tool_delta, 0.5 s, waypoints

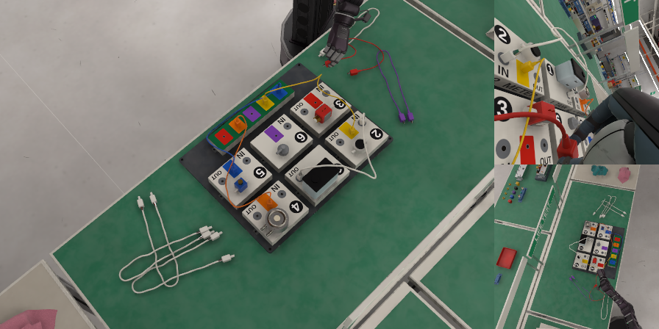R 186 1328 997, -40 89 -22, 0 -24 -97, 5, tips 13 27 104, 13 50 105, 6 38 53, -8 36 47, -18 35 43. Base. Camera 1486, -5 90 44, 100 5 0

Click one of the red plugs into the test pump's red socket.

R461539529506549552495t501512496i502488496m500500500r500500500l500500500
